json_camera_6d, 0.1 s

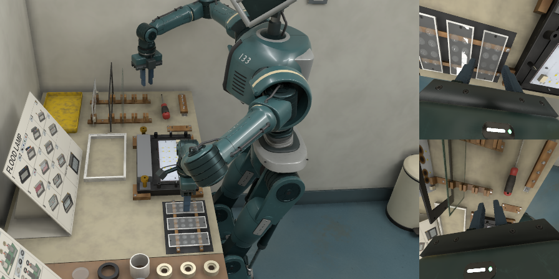R -249 -230 1887, -8 80 59, 83 -28 48, 20. L -78 199 1547, -7 81 59, -13 -59 80, 59. Base. Camera 1124, 7 -80 -59
{"right": {"position": [-0.249, -0.230, 1.887], "rotation": [-0.549, -0.531, 0.646, 0.833, -0.277, 0.480], "gripper": 0.020}, "left": {"position": [-0.078, 0.199, 1.547], "rotation": [-0.988, 0.021, -0.150, -0.133, -0.591, 0.796], "gripper": 0.059}, "base": [0.000, 0.000, 0.000]}

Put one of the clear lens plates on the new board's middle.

{"right": {"position": [-0.249, -0.230, 1.886], "rotation": [-0.549, -0.531, 0.646, 0.832, -0.277, 0.480], "gripper": 0.020}, "left": {"position": [-0.081, 0.213, 1.557], "rotation": [-0.988, 0.021, -0.150, -0.133, -0.591, 0.795], "gripper": 0.059}, "base": [0.000, 0.000, 0.000]}
